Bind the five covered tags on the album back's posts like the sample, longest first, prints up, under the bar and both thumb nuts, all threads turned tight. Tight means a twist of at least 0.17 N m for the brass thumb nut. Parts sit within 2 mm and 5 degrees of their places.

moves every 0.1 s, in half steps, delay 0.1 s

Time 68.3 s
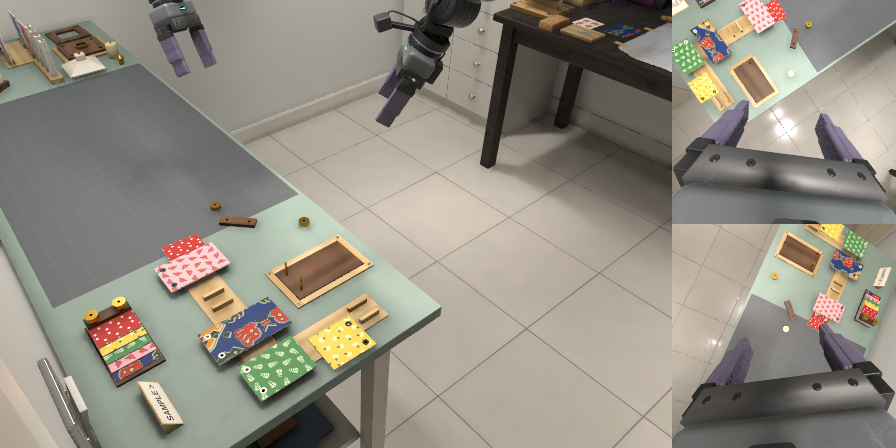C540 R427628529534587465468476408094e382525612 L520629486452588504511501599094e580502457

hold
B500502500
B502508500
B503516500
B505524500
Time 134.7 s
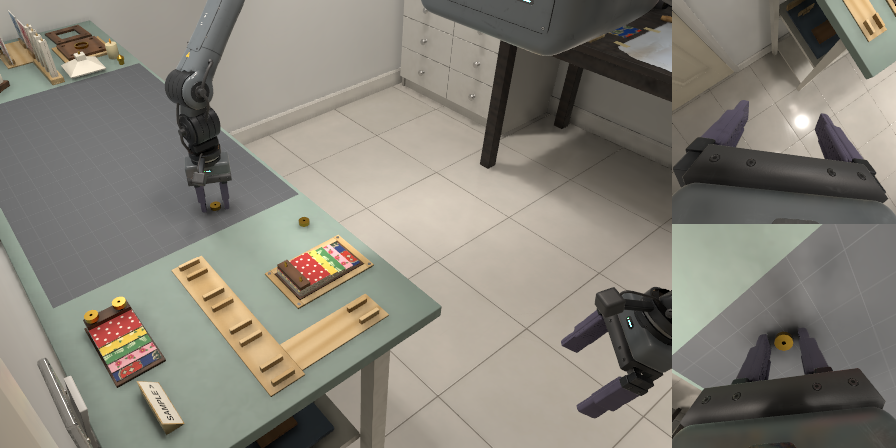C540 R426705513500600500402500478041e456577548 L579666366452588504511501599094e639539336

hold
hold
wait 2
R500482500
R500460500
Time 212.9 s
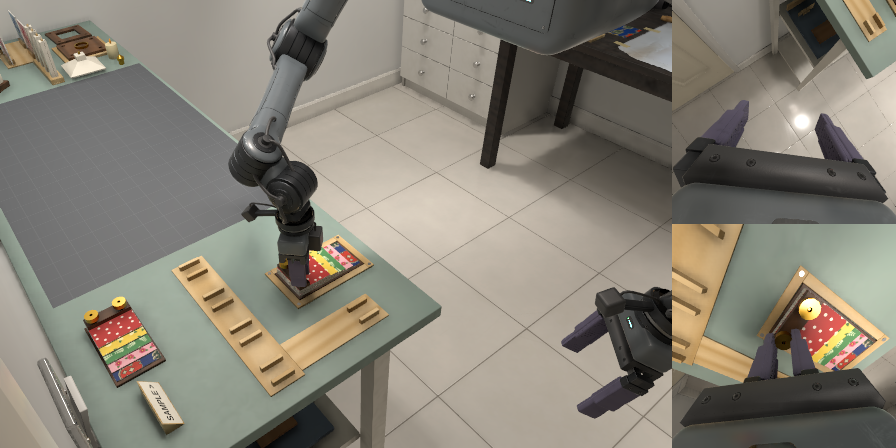C540 R480697446500600500524500597022e481615520 L579666366452588504511501599094e639539336

R500500502502604500500
R500500502502604500500
R500500502500598500500
R500500502500562500500
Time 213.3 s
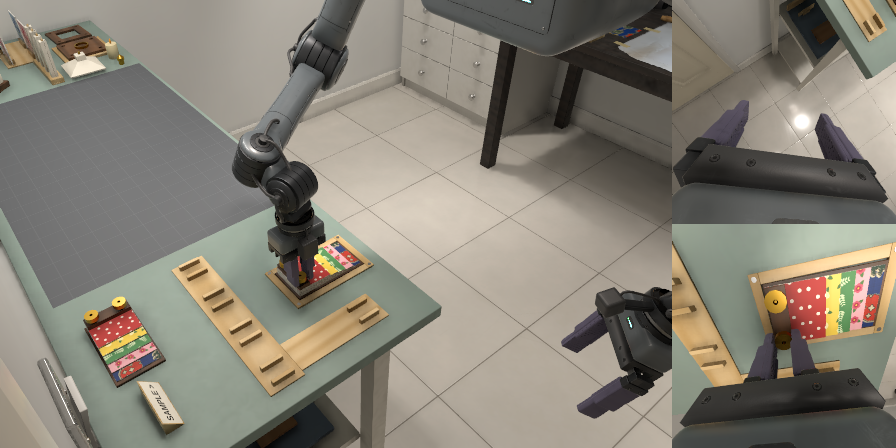C540 R480697446500600500585500553023e492620520 L579666366452588504511501599094e639539336

hold
R500500498500504500500
hold
hold
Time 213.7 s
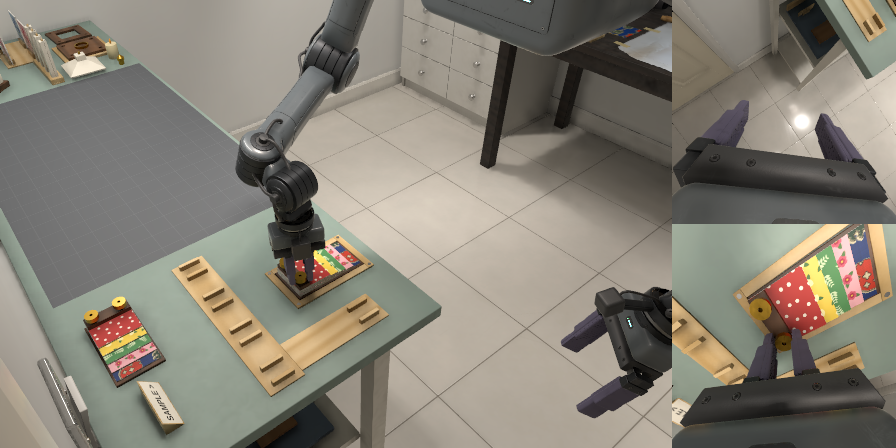C540 R479697446500600500596500528024e496622520 L579666366452588504511501599094e639539336

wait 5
R501500496500544500500
R501500496500588500500e564518491
R502500498500604500500
R502500502500596500500
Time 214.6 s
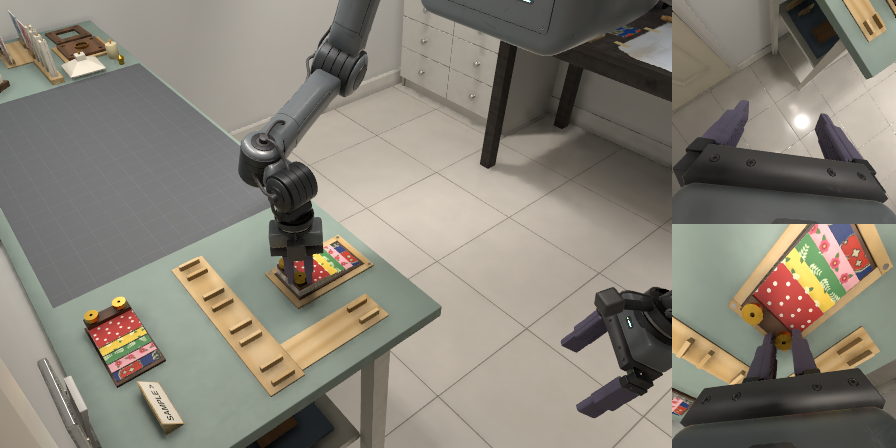C540 R479697445500600500600500496024e503624519 L579666366452588504511501599094e639539336

R499500504500560500500
R502500502500522500500
hold
hold
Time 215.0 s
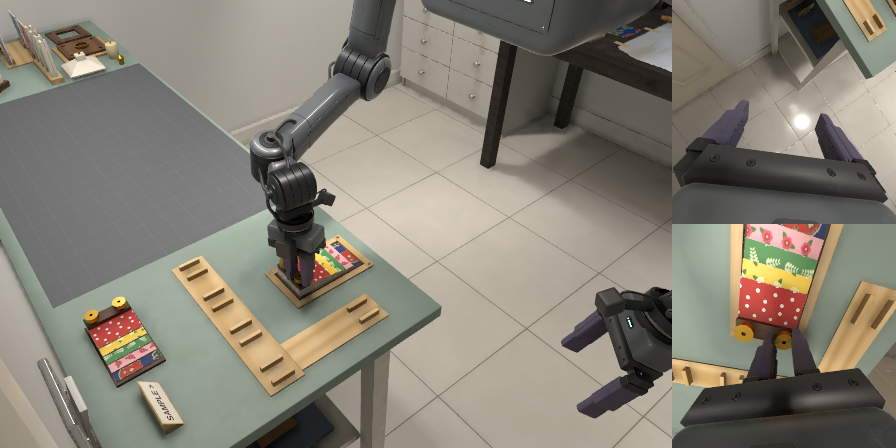C540 R479697446500600500588500452024e511625519 L579666366452588504511501599094e639539336

hold
hold
hold
R502500502
hold
hold
R502500502500502500512
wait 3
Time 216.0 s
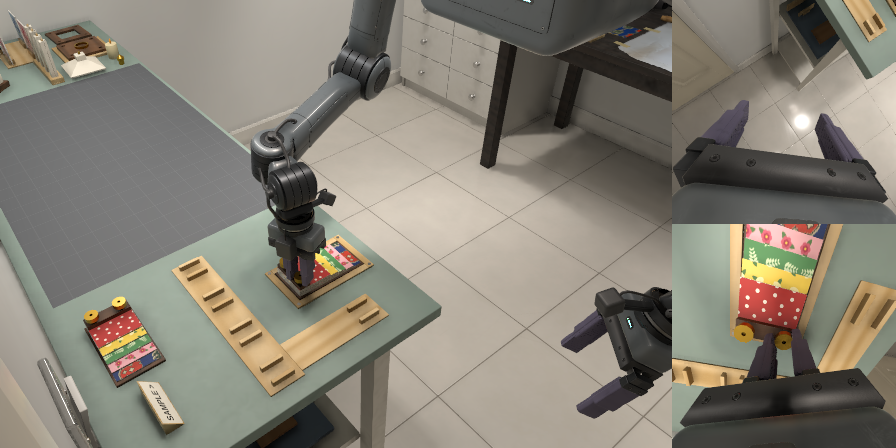C540 R479697446500600499588500452024e511625519 L579666366452588504511501599094e639539336

hold
hold
hold
hold
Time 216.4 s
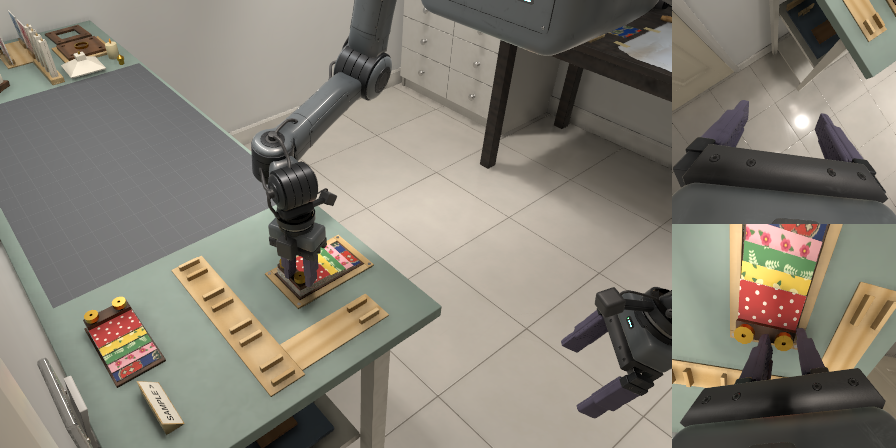C540 R480697446500600499587500451036e512625519 L579666366452588504511501599094e639539336

hold
hold
hold
R498500500
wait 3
R500482498
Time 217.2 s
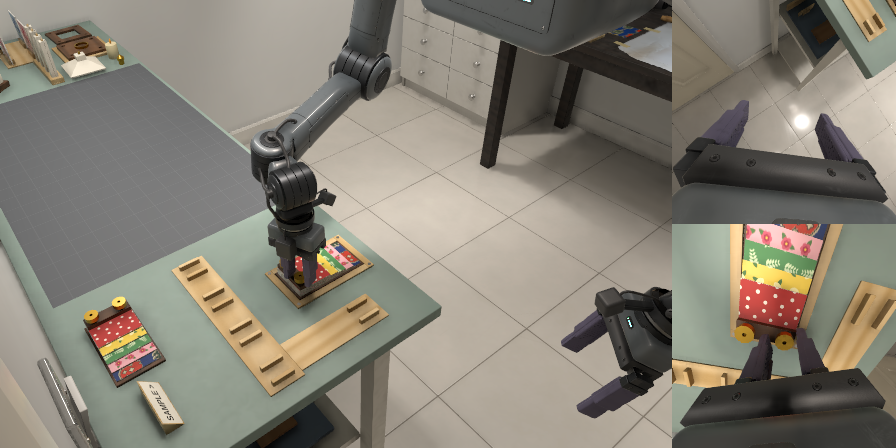C540 R479697446500600499587500451036e512625519 L579666366452588504511501599094e639539336

R500460498500498500540
R501438496494500503540e585506465
R499426496486500510540e590500490
R496424499479500517540e547496539
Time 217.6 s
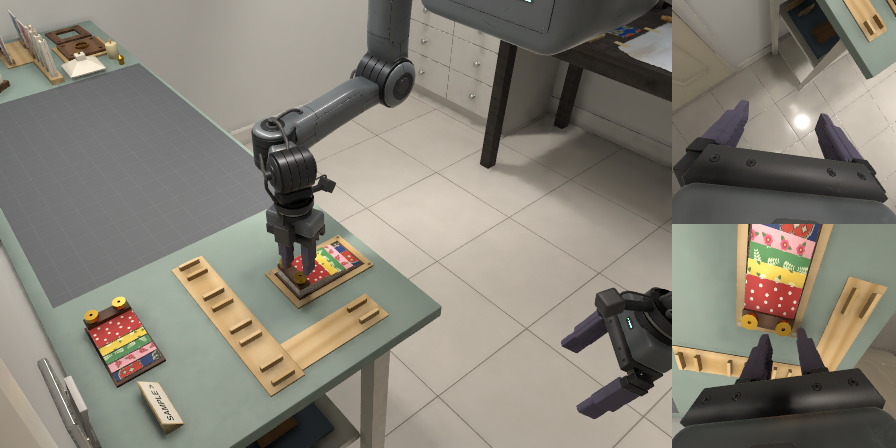C540 R479687445498600495587500452037e523626513 L579666366452588504511501599094e639539336

R490428497473500521540e488490589
R491434495471500520536e444480615
R495442493474500517500e420470616
R501458494480500511500e427468591
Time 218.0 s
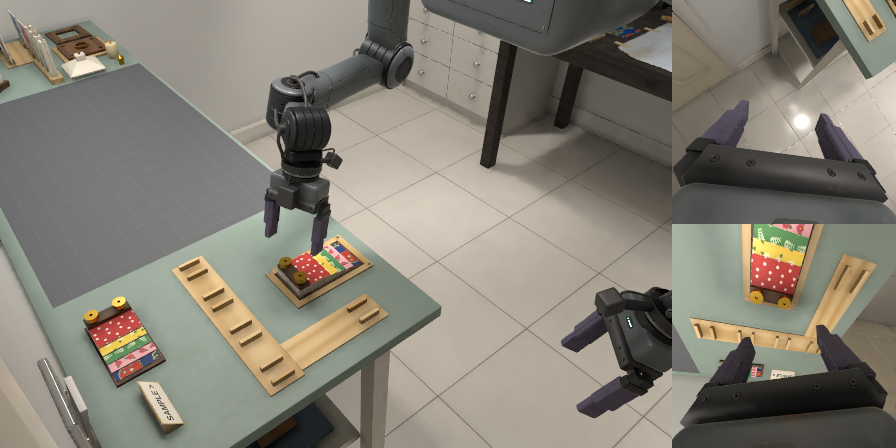C540 R478672444483596477587503451093e524624529 L579666366452588504511501599094e639539336

R501474496487498508500
R501488496
hold
hold
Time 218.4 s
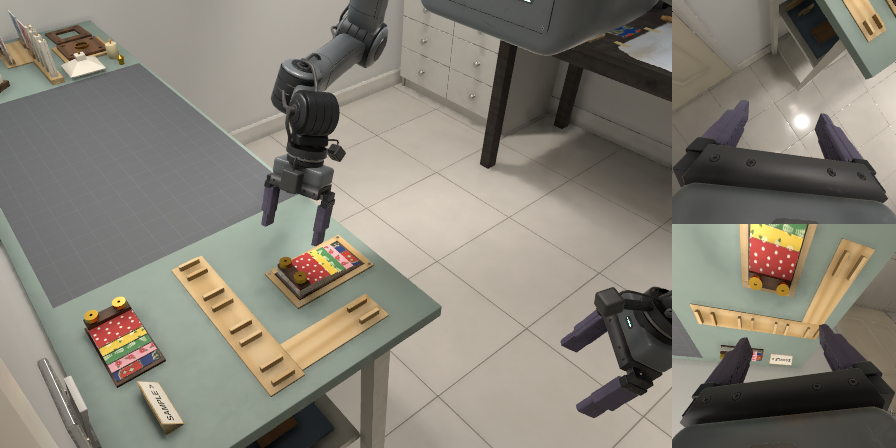C540 R478667444479593469587504452094e512619543 L579666366452588505511501599094e639539336

hold
R500500502
hold
hold
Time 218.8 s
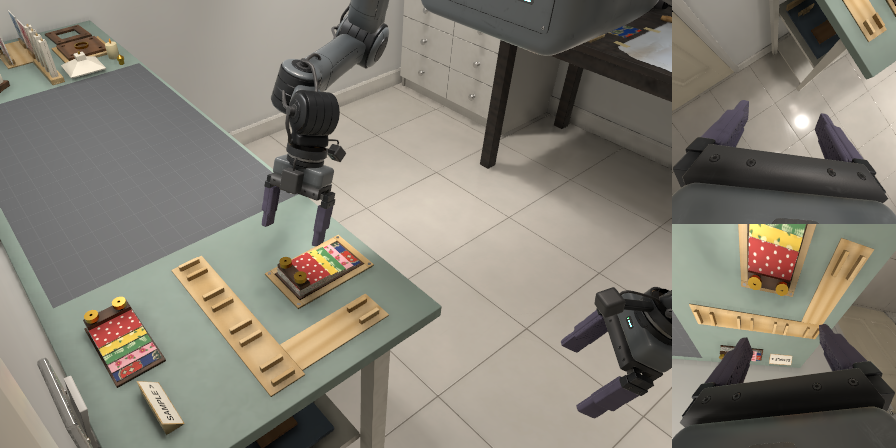C540 R478667444479593469587504452094e512619542 L579666366452588504511501599094e639539336

hold
hold
hold
hold
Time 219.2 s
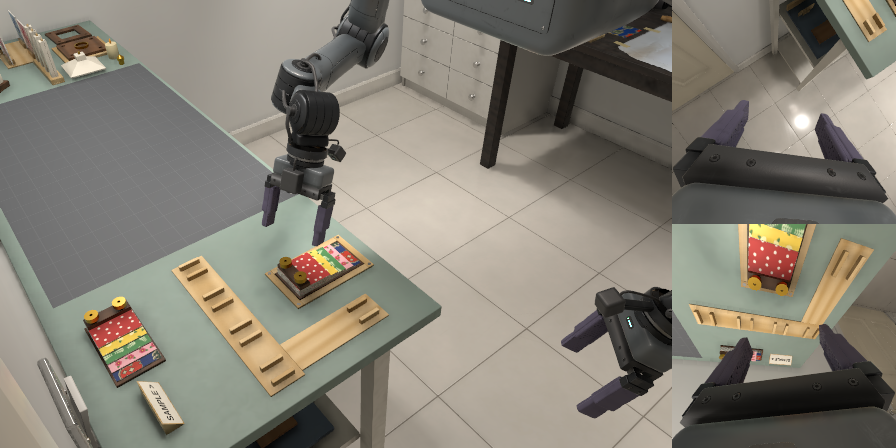C540 R478667444479593469587504452094e512619542 L579666366452588504511501599094e639539336

hold
hold
hold
hold
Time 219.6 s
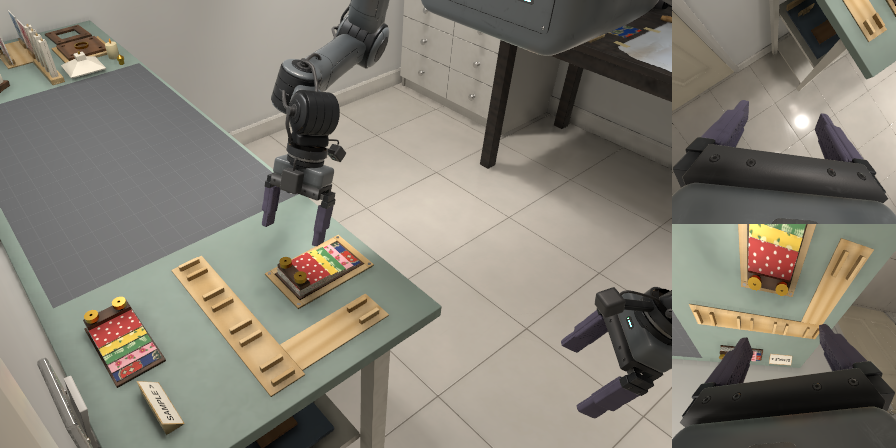C540 R478667444479593469587504452094e512619542 L579666366452588504511501599094e639539336

done
